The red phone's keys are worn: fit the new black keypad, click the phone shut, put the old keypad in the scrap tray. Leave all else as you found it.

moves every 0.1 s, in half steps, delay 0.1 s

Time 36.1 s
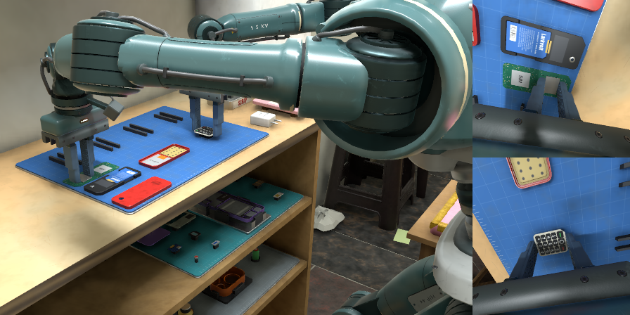C524 R481610526499600500418499557047e553549550 L428610474501600500444501417021e462539409

R513446508506490505500 L501502502500500500504
R541438525517470515500 L503494501
R571446541527450522500 L503486501500496500530
R584460545531444525500 L506470505500474500500
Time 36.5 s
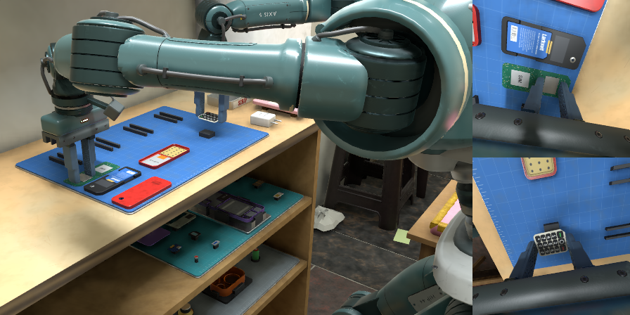C524 R488599530491599510410488541047e565542559 L429609474501600500444501417026e462538408

R581476541530448523500 L515460511500448500500
R566488533522460519500 L534470525500428500500
R546492522515472511500e570490520 L554484536500416500500e505478514
R524496510508486504500 L561494540500412500500e506476523
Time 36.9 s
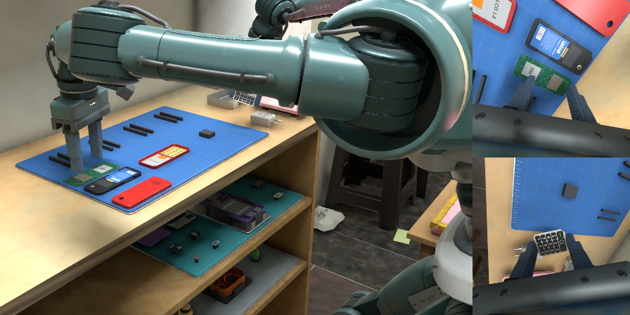C524 R504594537470593522405468504047e586540566 L435603478501600500484500401058e462534410

R507498503503496501500 L561498540500412500500
L560500542500410500500
L560500542500410500500
L558500538500416500500e510486532
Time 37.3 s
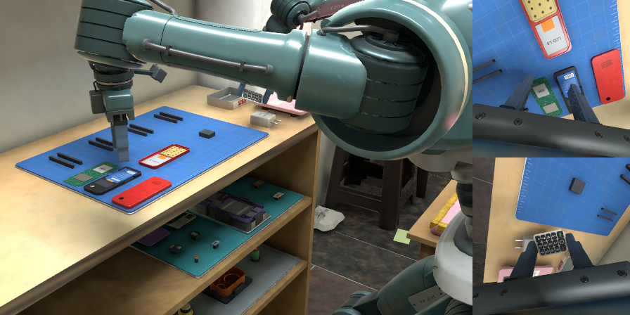C524 R506594538468592523406467499047e587539567 L448602486501600500549500413058e464531415

L554502536500426500500e511484531
L542506530500454500500e510492525
L531510520500482500500
L517506510
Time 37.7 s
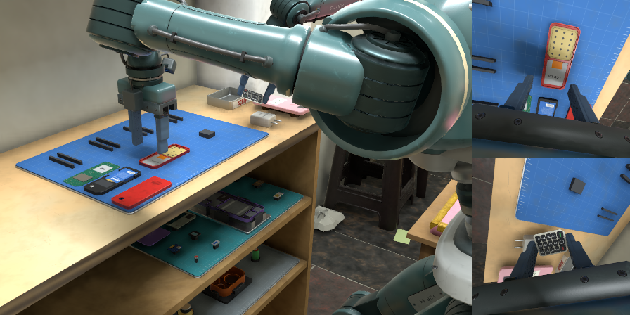C524 R506594538468592523406467499047e587539567 L459603493501600500582499443058e466529421

L507502503
hold
hold
L498518501
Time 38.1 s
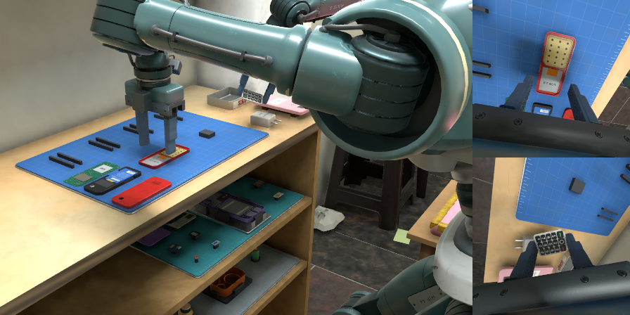C524 R506594538468592523406467499047e587539567 L461604494501600500582499443058e466529422

L499532503503500501500
L500528500
L499516498
L500508500
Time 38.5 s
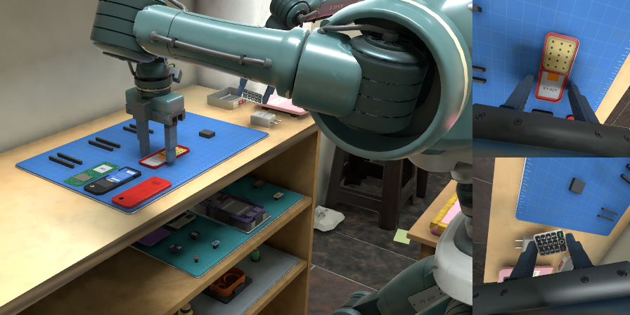C524 R506594538468592523406467499047e587539567 L460609494500600501582500443058e466532422

L501504502500498500484
hold
L501500502500500500500
hold
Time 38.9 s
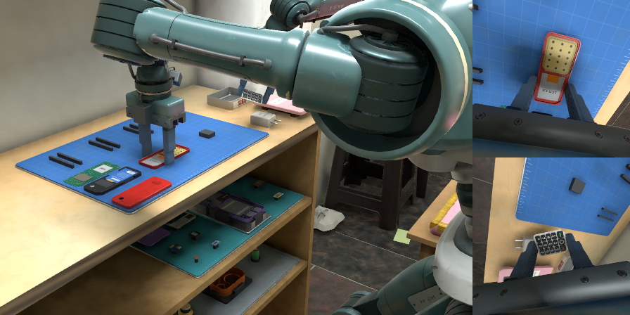C524 R506594538468592523406467499047e587539567 L461610494500600501583500444047e466532422

hold
hold
L499486503
L503472508
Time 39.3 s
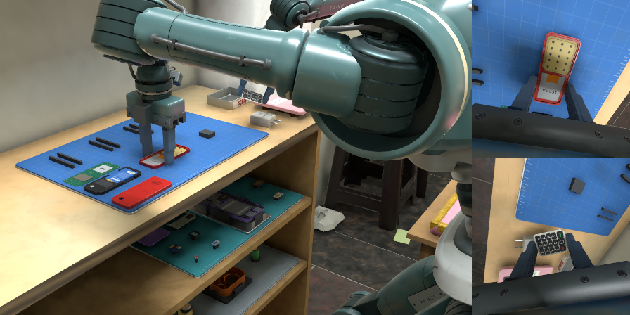C524 R506594538468592523406467499047e587539567 L461609494500600501583500444047e466532422

L516468528
L532476551e521486549
L542488566
L544496572
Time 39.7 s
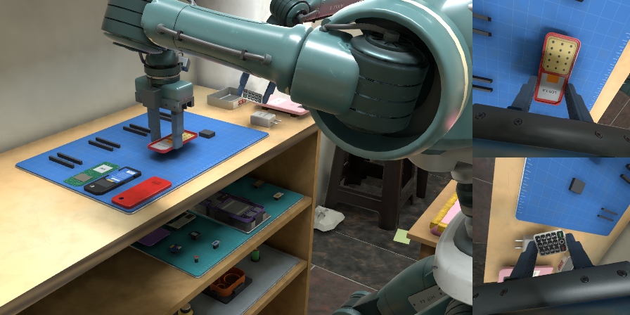C524 R506594538468592523406467499047e587539567 L467603504501600501583500444047e470530431

L541502567
L537502557
L527504540
L514506524
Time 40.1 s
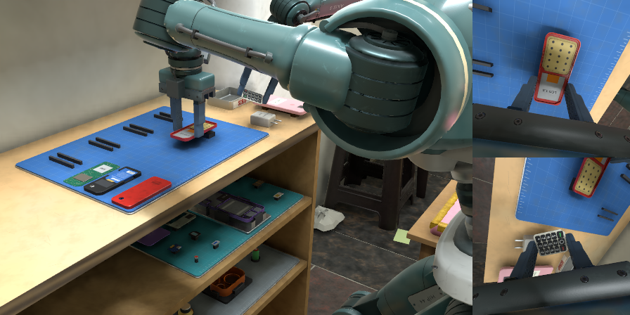C524 R506594538468592523406467499047e587539567 L475604516501600500583500444047e477533443

L505506511
hold
L500500500
hold
L500502500
L502510499
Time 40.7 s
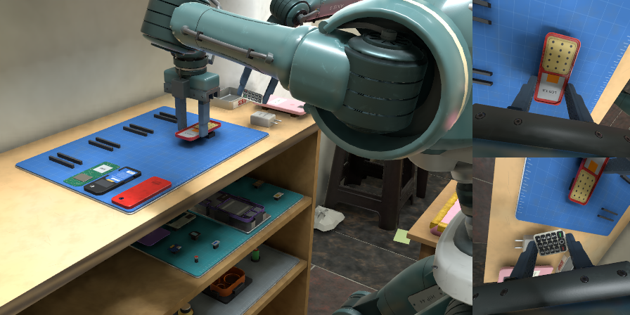C524 R506594538468592523406467499047e587539567 L476605518501600501583500444047e478534444

L502516499
L502518499
L500516500
L500514500
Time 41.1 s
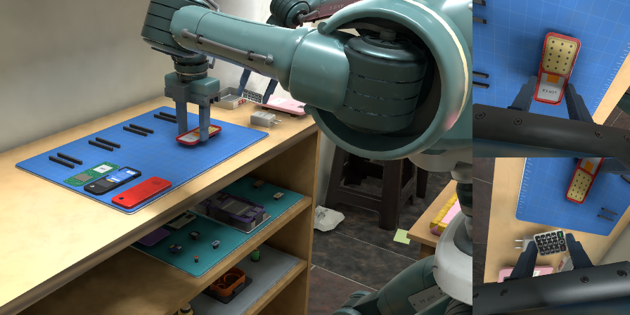C524 R506594538468592523406467499047e587539567 L476608517501600501583500444047e478536444

L500510500
hold
hold
L500500500498500501512
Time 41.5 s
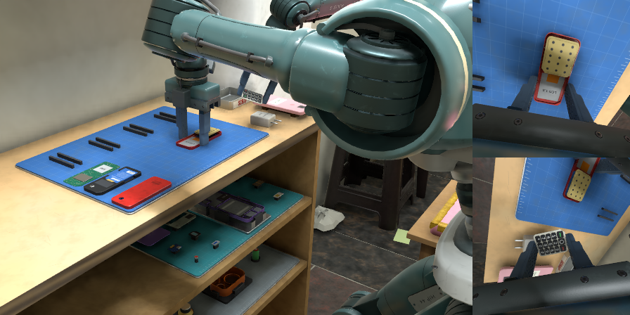C524 R506594538468592523406467499047e587539567 L476610517501600501583500444047e478537444

hold
hold
hold
L500496500502502499500
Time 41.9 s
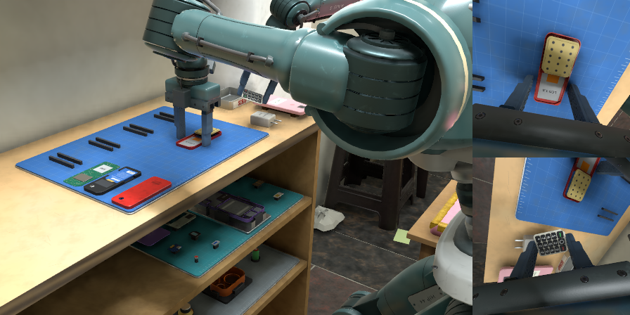C524 R506594538468592523406467499047e587539567 L476610517500600500583500444059e478537445

L501478502507506500500e492480484
R498500497497500499500 L499460503517510500500e480468467
R491500487483504500500 L494450499540522499500e454466422
R482498474467508501500 L493446497563536500497
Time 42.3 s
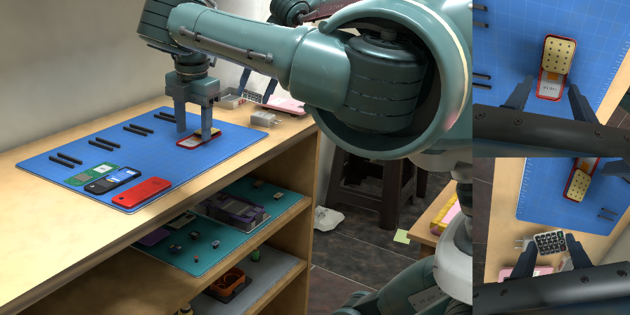C524 R506594537468593520405467501047e587540567 L476604518501599511579506439059e472531436

R470496460448512502500 L491446487576544501500
R463496450433514502500 L493450476578546500500
R461492449432514503500 L491460470570542500500
R464490454436514502500 L490470468566538501500
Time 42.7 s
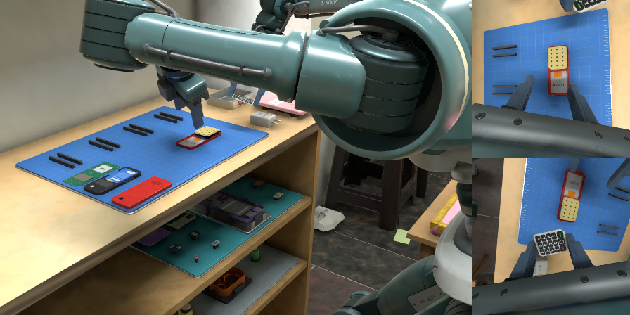C524 R499593528467593484407471523047e587545567 L474592514512579560557544430056e461538404

R469490458443512502500 L492476467560534500500
R467490459445512501500 L489480466556532501500
R469490461448512502500 L490480468554530502500
R469488461445512501500 L491482465554532502500
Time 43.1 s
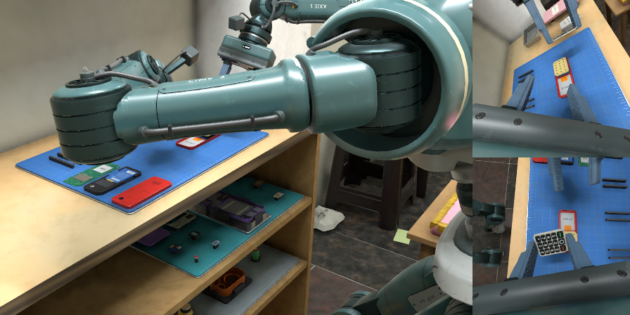C524 R491590519462578450411484542047e585553565 L472586507531546583540573445056e464560385

R463484457436514502500 L492480460559536501500
R458482453431516501500 L493478461558534499500
R457480454426516502500 L496482469548528499500
R456478457426516502500 L500486478532518500500e522548519
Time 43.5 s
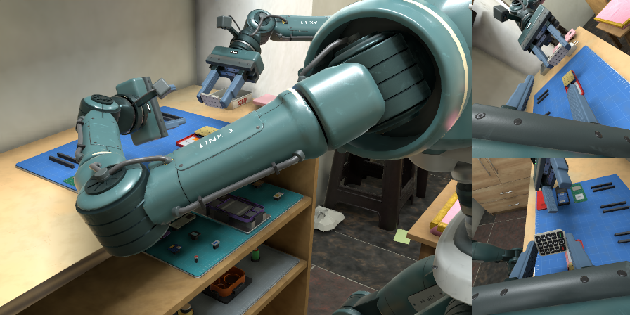C524 R482587509454545423416507555047e583567561 L469581498552509585529592472056e471579382

R459480461431516501500 L500494490514508500500
R463482467443514502500 L501500497504504499500
R469486473462510502500
R478492479481504501500
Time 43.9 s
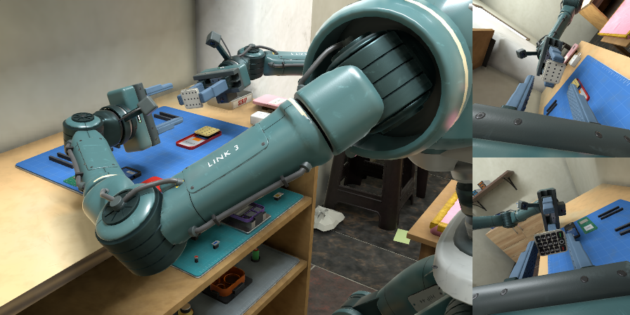C524 R473583502444505417422532554047e579581553 L469580496557500582528594481056e473582384

R490496490493502500500
hold
hold
hold
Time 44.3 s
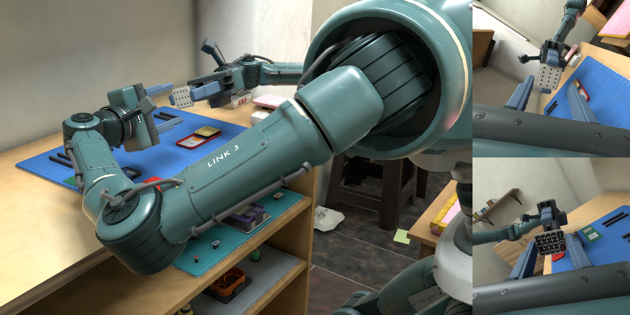C524 R471582500443500418423535553047e578582552 L469580496557500582528594481056e473582384

L510498518502500499500e505512514
L520496533e508522529
R500500500 L519496531501500497500
L511496519
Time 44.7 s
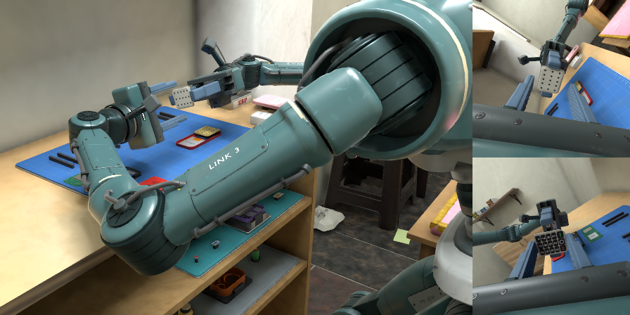C524 R471582500443500418423535553047e578582552 L472579500557499582528594481056e474585388

hold
L502500503500500500483
hold
L503500501
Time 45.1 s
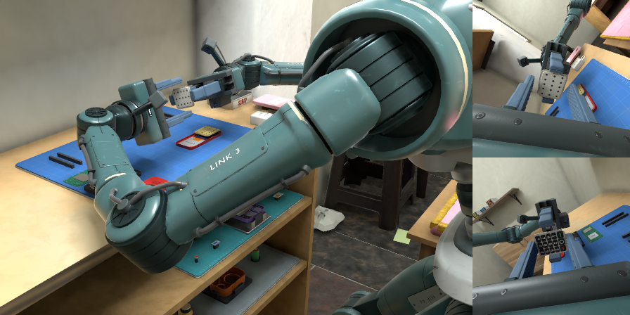C524 R471582500443501418423535553047e578582552 L473579502557499582529594481047e474586389

hold
hold
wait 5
R500500500500500500513
hold
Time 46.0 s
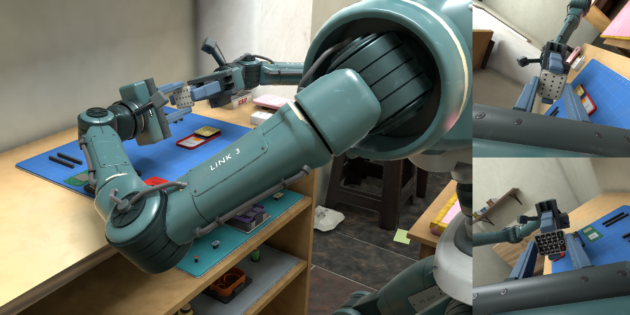C524 R471582500443500418423535553047e578582552 L473579502557499582529594481041e474586389

R501500502
R502500503502500499495 L499500498
R510504518508498497500 L490506490490494500500
R518508529517496493500 L480512482477488499500
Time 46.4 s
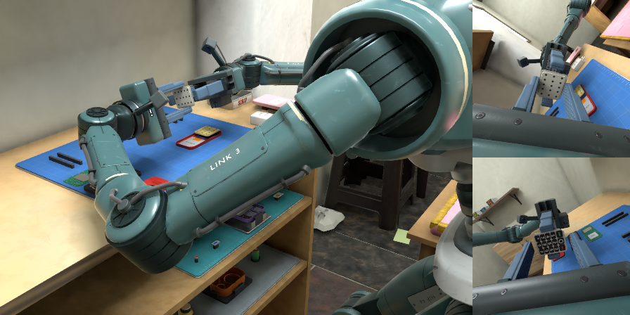C524 R472582500443502418423535554054e579581554 L473579502557499582529594480041e474585387

R520516533539492483500 L476516480458476499500
R517524532561488475500 L474520479444468499500
R514530534572486470500e470390530 L473520475437464500500
R513536537572486468500e460394515 L473520475436462498500
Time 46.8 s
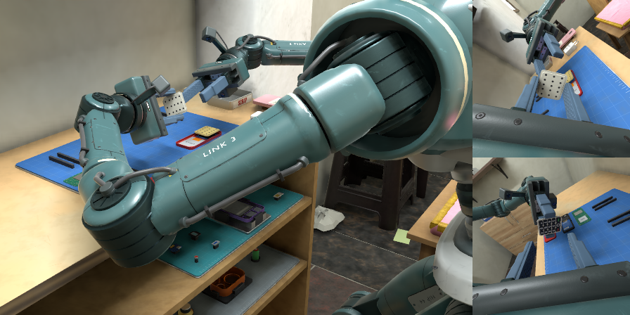C524 R476586508452538421424526559054e577563561 L468583497540530587535582455041e468569377

R512536538571486469500 L474518472435462496500
R511534541571486469500 L474518469435462496500
R510530544572486470500 L473518468433462497500
R512528543572486470500 L473518468433462497500
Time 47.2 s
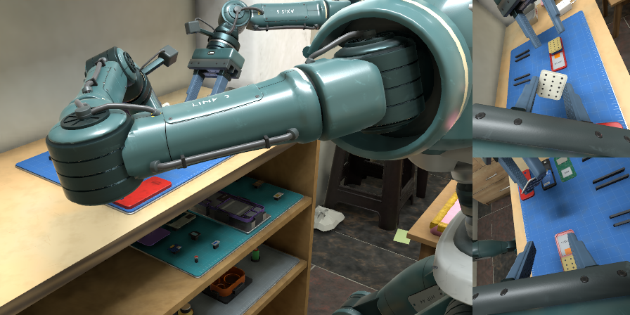C524 R479594517475583451422512561054e565545559 L462588491518570569552553433041e463551380

R512528538567488471500e466468479 L475516466434462499500e486442561
R508526533560488474500 L478514464434462499500
R506528523541492482500e456460464 L479512466438464498500
R502526513522496490500 L483512468446468498500
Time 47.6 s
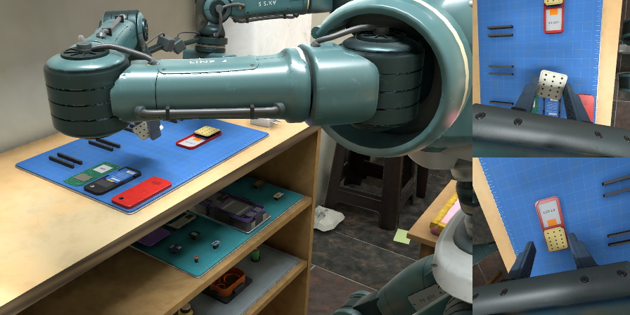C524 R481600525497600494418501557054e554537551 L457591484503596530572519433041e461540394

R502514506509498496500 L490506475456476499500
L493502483468484500500
L496502491486492500500
hold
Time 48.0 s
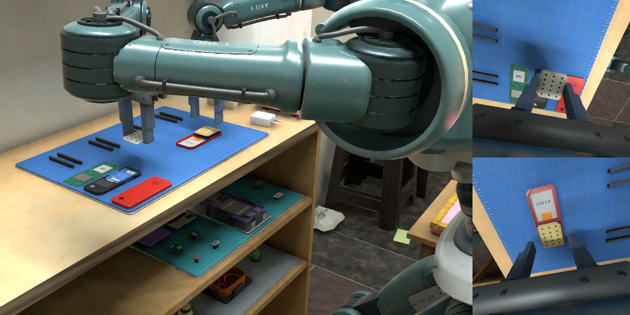C524 R482603526499600501417499556054e553536550 L454592479500600501582500443041e461537404

L500500500500500500500
R500502500
hold
R500500500
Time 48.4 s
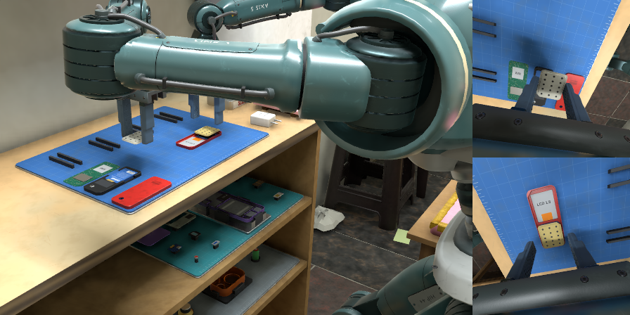C524 R482603526499600501417499556054e553536550 L454592479500600500582500443041e461537404

R500510500
R500530500
R500536500
R498526501
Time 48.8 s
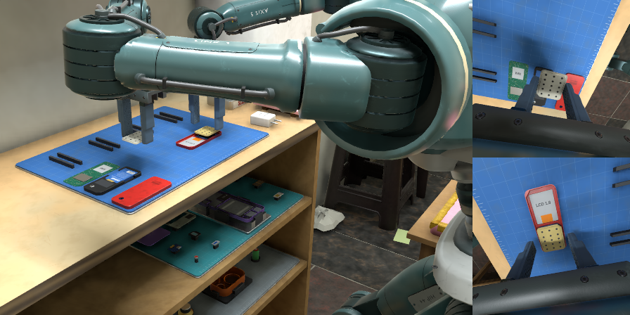C524 R482608526500600500417499556054e552539550 L454592479500600500582500443041e461537404

R500514500
R500506500
R499502498500500500484
hold
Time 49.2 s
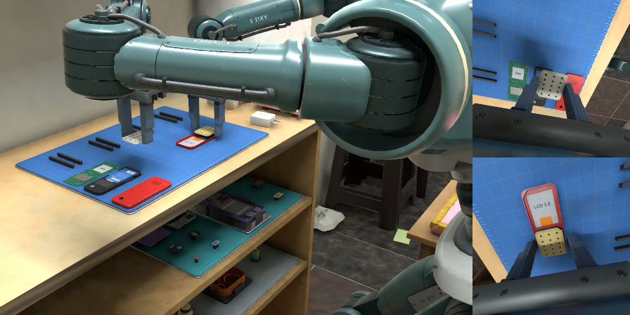C524 R481610526499600501417499556054e552540550 L454592479500600500582500443041e461537404

R499500498
hold
hold
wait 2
R500480500
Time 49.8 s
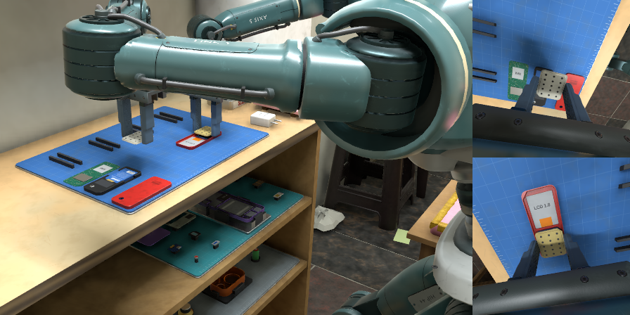C524 R481610526500600501417499556040e552540549 L454592479500600500582500443041e461537404

R502458506
R505440528502502499500
R511436555503502498500
R517454585505502497500
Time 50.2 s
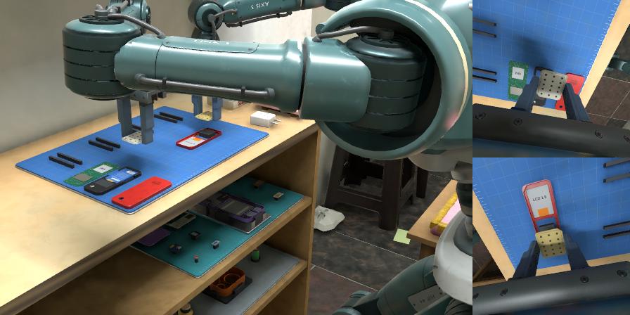C524 R482598532500600502418499557040e555534551 L454592479500600500582500443041e461537404

R521480609505502497500 L503500505
R522496618504502495500 L514502524e503492522
R522500618505504497500 L528500551
R523500620507504495500 L544498579
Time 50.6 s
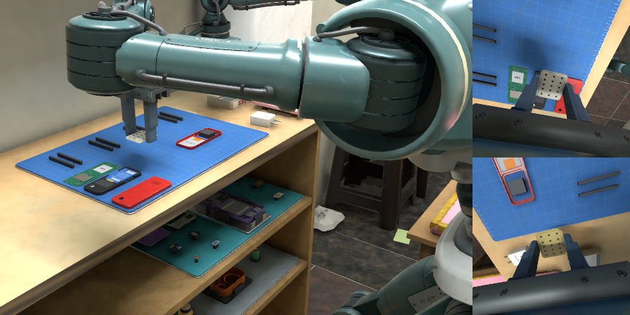C524 R488595557503600505419499558040e561534556 L457593484501600500582500443041e462536409

R524502617507502495500 L554498597
R521504609 L558498603
R519506599503502498500 L559500605e542496604
R512512571 L558502603
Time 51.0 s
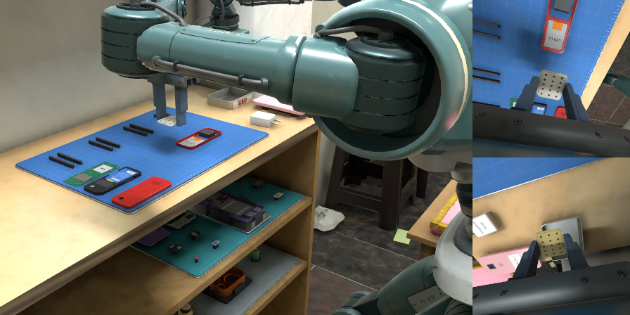C524 R493596581506600508420500560040e562536557 L471592506501600500582499443041e469537431

R508518543 L556508600
R504512519 L550528587
R501504504501500502500 L540546569
L521552541
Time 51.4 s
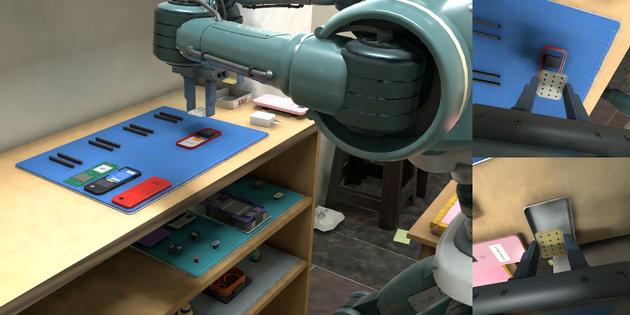C524 R494598587506599509420499560040e562538557 L482598525501600499582499443041e483541450

L507548514
L499528503
L499508498
hold
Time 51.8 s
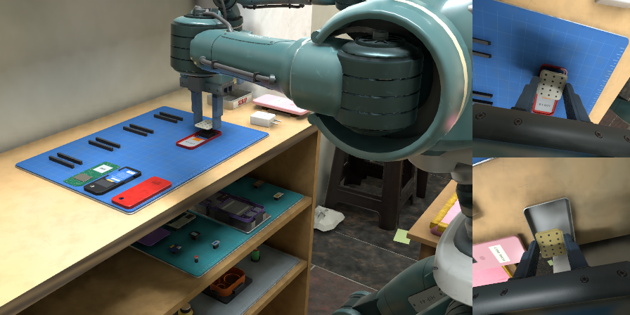C524 R494598587505599509420499560040e562538557 L483604527501600500582499443041e485545452

hold
L497512499500498500500
L497522499
L499518498
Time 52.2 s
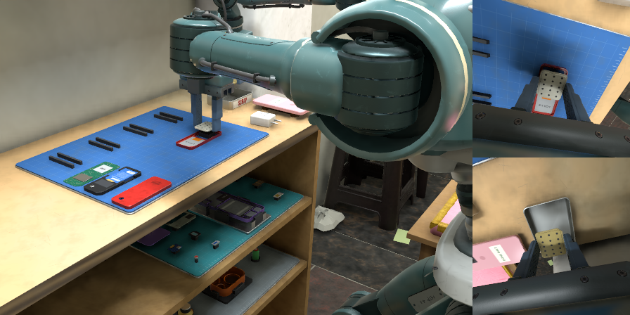C524 R494598587505599509420499560040e562538557 L483607527501600500583499444041e485546452

L500510500
hold
hold
L500500500498500501515
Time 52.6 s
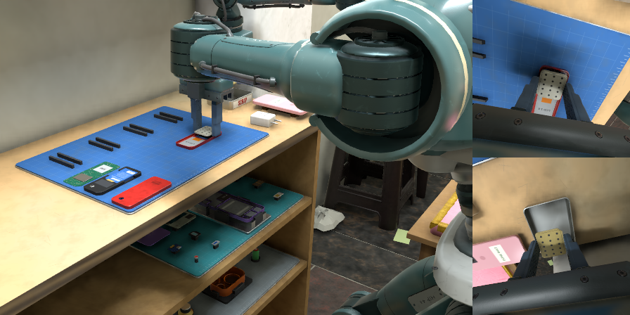C524 R494598587505599509420499560040e562538557 L483608527501600500583499444041e485547452

hold
hold
hold
hold
L500504500502500499500e498492497
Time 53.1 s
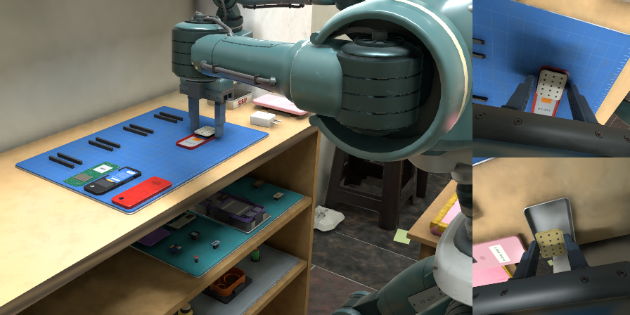C524 R494598587505599509420499560040e562538557 L483608527500600499583499444056e485547453

L500508500502502499500e498496497
L500506500
L500504500500500500487
hold
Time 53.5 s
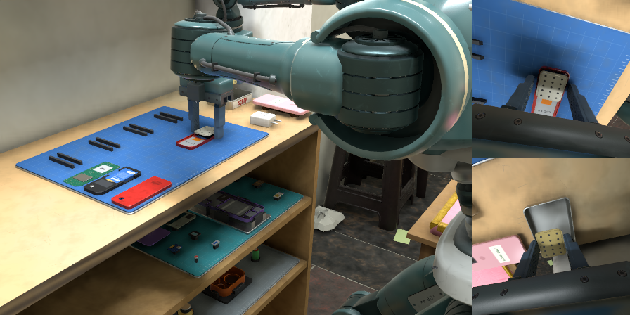C524 R494598587506599509420499560040e562538557 L483609527501600500583499444055e485546452

hold
hold
L500496500492500498500
L499492498483500497496
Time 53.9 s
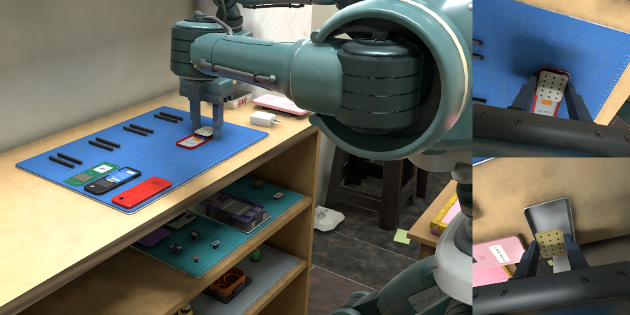C524 R494598587505599509420499560040e562538557 L482609527501600499583499444047e487546454

L501494497483502497500
L501496497488502496500
hold
L501498502
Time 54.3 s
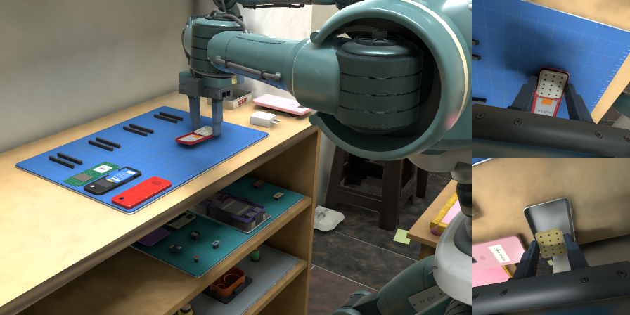C524 R494598587505599509420499560040e562538557 L483608527503599489582491444047e494547459

L501498504
L499498506
L499498506
L499494503
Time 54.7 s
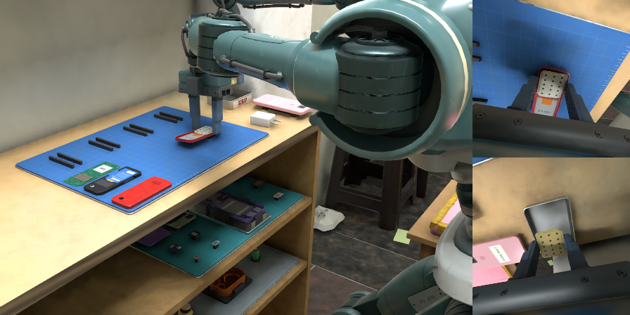C524 R494598587505599509420499560040e562538557 L483608527503599489582491443047e495547460

L498490501504500502500
L497484499507498503500
L494478492508498502500
L486474480508500502500
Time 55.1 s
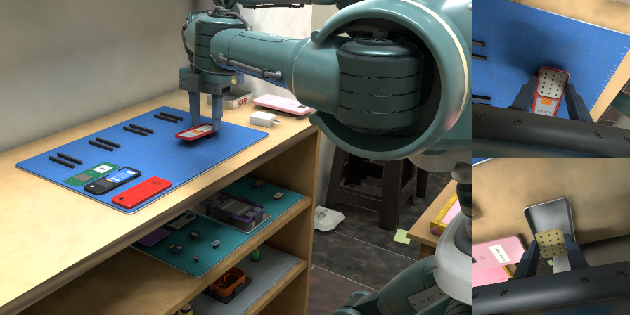C524 R494598587505599509420499560040e562538557 L482605527502600492582494444047e490545456

L471484457510500500500
L458494434513500501500
L448498417e424490402
L450504413e444492410
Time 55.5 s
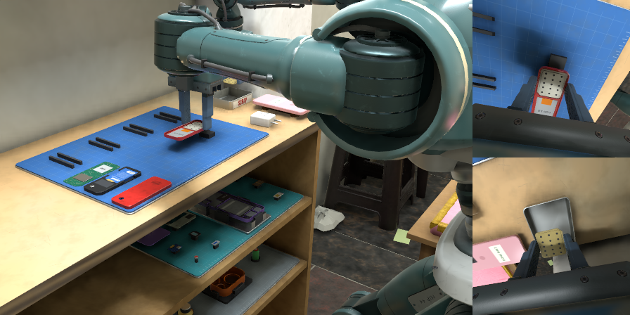C524 R494598587506599509420499560040e562538557 L474602516500600500583500443047e473542439

L464522433e465504434
L476538458e482514464
L489534481
L497520495
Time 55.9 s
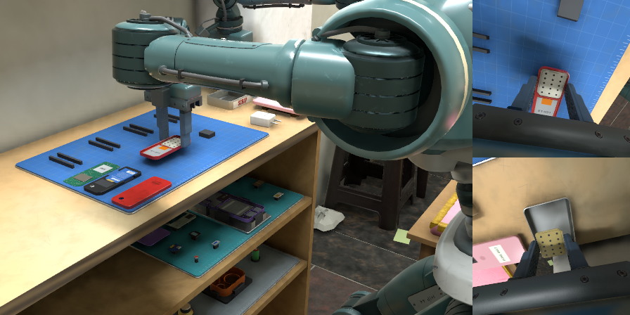C524 R494598587505599509420499560040e562538557 L467607504501600500583499444047e468544429

L500512500
hold
hold
L500502500500500500512
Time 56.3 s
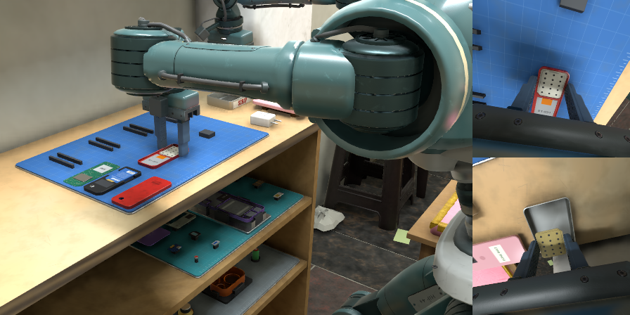C524 R494598587505599509420499560040e562538557 L467609504501600500582499443047e468545429

hold
L500500500
hold
hold
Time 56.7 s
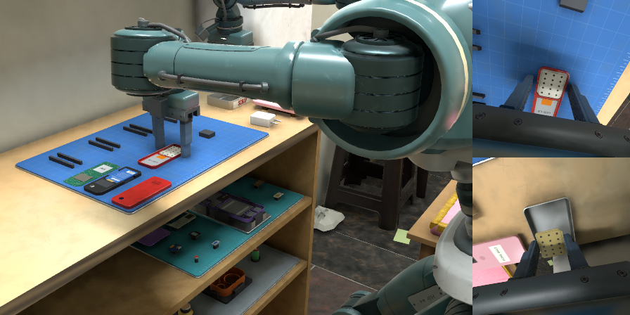C524 R494598587505599509420499560040e562538557 L467609504501600500582499443059e468545429

hold
L500494500
L499486498500504500500
L489472491500518500500
L476462480500538500472
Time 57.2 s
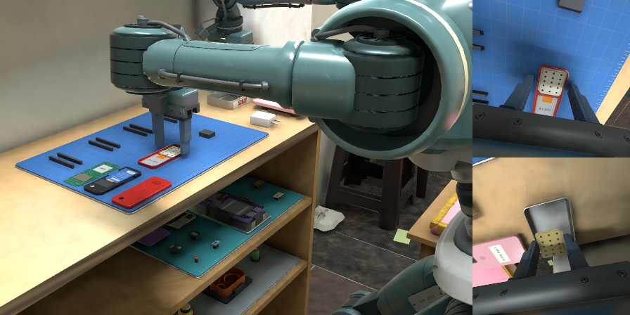C524 R494598587505599509420499560040e562538557 L466606503501600500579500438059e468543428

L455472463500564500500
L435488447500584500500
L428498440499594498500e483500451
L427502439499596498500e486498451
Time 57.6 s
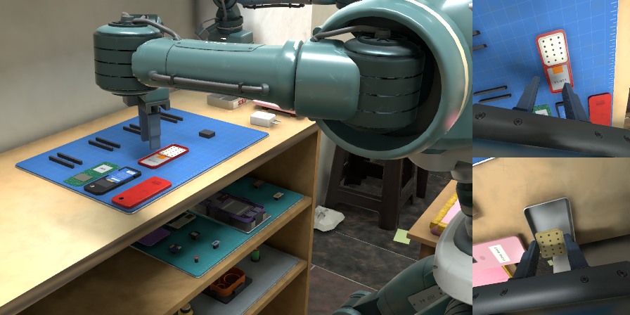C524 R494598587505599509420499560040e562538557 L453602493501600500531500405030e464542418

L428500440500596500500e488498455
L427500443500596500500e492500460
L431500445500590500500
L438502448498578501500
